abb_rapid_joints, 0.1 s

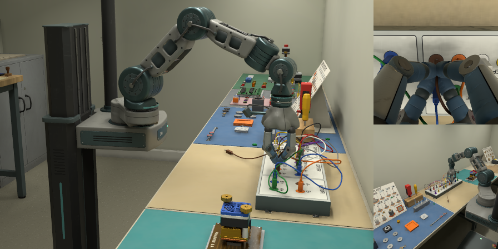R joints 62 -48 37 85 0 58 -55, 572 -256 88, 0 0 -100, 75 66 0, 2, tips 0 -9 156, 11 0 156, 0 12 156, -10 0 156. Torso joints 555. Base. Camera 492 -1611 525, -14 96 -24, 99 14 1
MoveAbsJ [62.2,-48.2,37.2,85.2,0.3,57.6,-55.4], vmax, fine, tool0;
g_MoveTo 1.8;
Set_thumb [0.0,-8.8,155.6];
Set_index [10.7,0.0,156.1];
Set_middle [0.0,12.0,155.9];
Set_ring [-9.7,0.0,155.9];
Set_torso [555.3];
Set_base [0.0,0.0,0.0];

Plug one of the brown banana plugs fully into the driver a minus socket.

MoveAbsJ [63.0,-49.1,38.8,84.7,0.2,56.7,-55.2], vmax, fine, tool0;
g_MoveTo 0.0;
Set_thumb [0.0,1.2,149.6];
Set_index [-6.3,0.0,145.1];
Set_middle [0.0,-5.0,146.0];
Set_ring [7.3,0.0,144.9];
